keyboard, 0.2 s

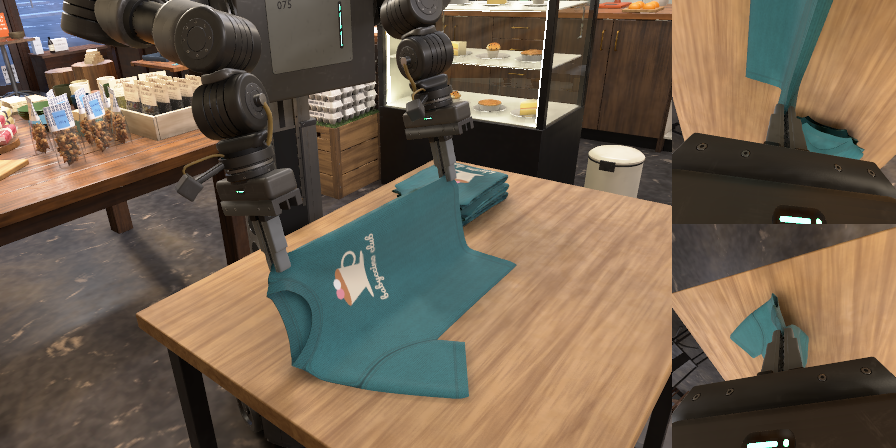R -99 360 634, 19 97 -17, -72 26 64, 3. L 178 360 919, 18 97 -16, -72 24 65, 3. Camera 509, -3 44 90, 100 6 0

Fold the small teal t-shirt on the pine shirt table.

R> a10 f14 w9 k1 l1 x3 L> a9 f13 w7 x3
